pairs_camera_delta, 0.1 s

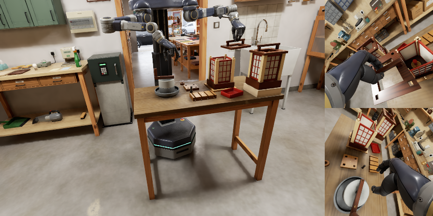R 59 -336 1245, 7 90 43, 96 6 -29, 50, tips 15 14 124, 24 79 125, 6 80 126, -10 40 66, -21 40 59. L 546 -506 1339, 9 91 40, -22 -37 90, 9, tips 15 -32 124, 23 -56 126, 7 -56 125, -10 -42 56, -22 -41 51. Base. Camera 1303, -8 -90 -43

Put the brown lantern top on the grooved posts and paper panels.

R: position x=+0 y=+1 z=+0 rotation rx=+0.0 ry=+0.0 rz=-0.1 thumb thumb_x=+0 thumb_y=+1 thumb_z=+0 index index_x=+0 index_y=+0 index_z=+0 middle middle_x=+0 middle_y=+0 middle_z=+0 ring ring_x=+0 ring_y=+0 ring_z=+0 little little_x=+0 little_y=+0 little_z=-1 | L: position x=-47 y=+12 z=-24 rotation rx=+0.2 ry=+1.9 rz=+0.9 grip=-9 thumb thumb_x=+2 thumb_y=-20 thumb_z=-7 index index_x=-2 index_y=+10 index_z=-4 middle middle_x=-1 middle_y=+10 middle_z=-5 ring ring_x=+0 ring_y=+1 ring_z=+1 little little_x=+0 little_y=+0 little_z=+0 | base forward=+0 left=+0 turn_left=+0.0
